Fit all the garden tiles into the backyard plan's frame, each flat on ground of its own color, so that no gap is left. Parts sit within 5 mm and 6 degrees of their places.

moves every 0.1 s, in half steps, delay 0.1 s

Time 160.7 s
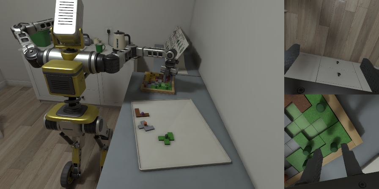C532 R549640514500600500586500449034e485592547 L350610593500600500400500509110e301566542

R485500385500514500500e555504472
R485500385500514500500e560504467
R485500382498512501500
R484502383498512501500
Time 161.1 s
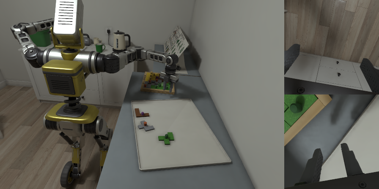C532 R546640489500600501580500440034e497593541 L350610593500600500400500509110e301566542

R485500385500514500500
R485498385500514500500
R485500385498514501500
R485500385498514501500
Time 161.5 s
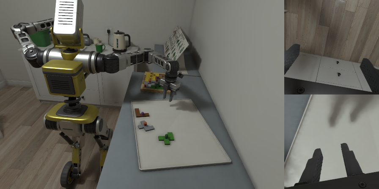C532 R543640463500600501574501433034e513592528 L350610593500600500400500509110e301566542

R486500384499514498500
R485500382499514498500e552502400
R484500383500514500500
R485500385498514501500
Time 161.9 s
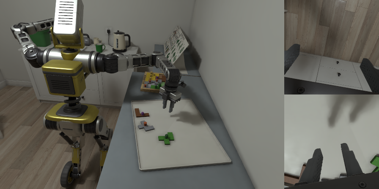C532 R539640437500600501566500425034e526591508 L350610593500600500400500510110e301566542

R485504385498512501500
R486508391499512498500
R487512402499512498500
R490514423499510498500
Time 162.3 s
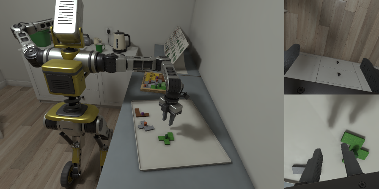C532 R536641412500600501559501419034e533589484 L350610593500600500400500509110e301566542

R494514451497506499500
R497512474
R500510491
R500506500500500500500
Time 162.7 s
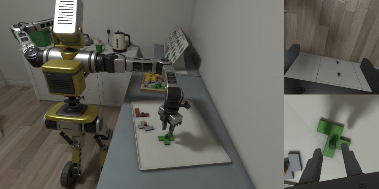C532 R534643401500600500555500416034e533589472 L350610593500600500400500509110e301566542

hold
R500500500
hold
hold
R501510502500502500500
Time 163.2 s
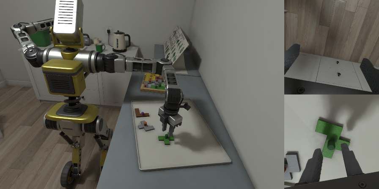C532 R534644400500600500555500416034e533589472 L350610593500600500400500509110e301566542

R501520502
R501526502
R500528500
R500524500
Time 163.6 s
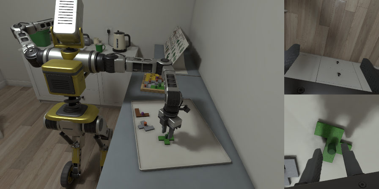C532 R535649400500600500554500416034e533589472 L350610593500600500400500509110e301566542

R500518500
hold
hold
R499500498500500500466
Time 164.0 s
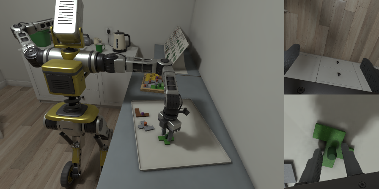C532 R535652400500600500554500416034e533589472 L350610593500600500400500509110e301566542

hold
R500500500
hold
hold
hold
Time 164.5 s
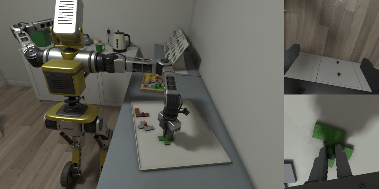C532 R535652400500600500554500416014e533589472 L350610593500600500400500509110e301566542

R500486500
R500468500
R500452504500502500500
R501444511500504500500
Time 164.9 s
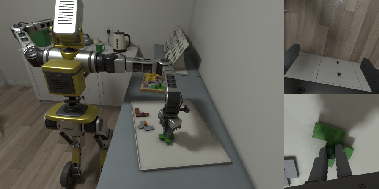C532 R534647400500600500554500416014e533589472 L350610593500600500400500509110e301566542

R502450529500510500500
R504462553500520500500
R508480580500530500500e498512574
R509494600501536502500e490516594
